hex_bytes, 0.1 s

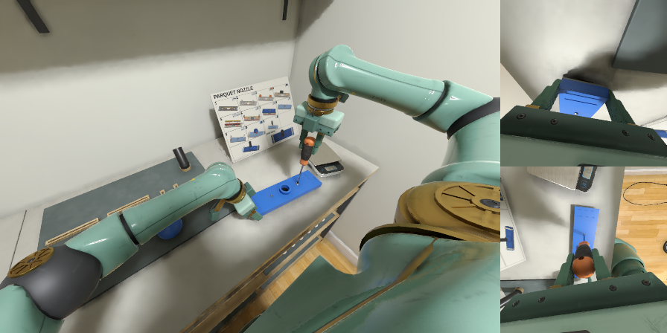R 177 310 405, 1 100 2, 74 0 -68, 31. L 7 494 312, 39 90 20, -47 0 88, 79. Base. Head -37 44. Camera 521, 0 70 72, 100 0 0

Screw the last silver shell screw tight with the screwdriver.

8007FF8007F280BAADCD08008008008008008005E7800800800800800
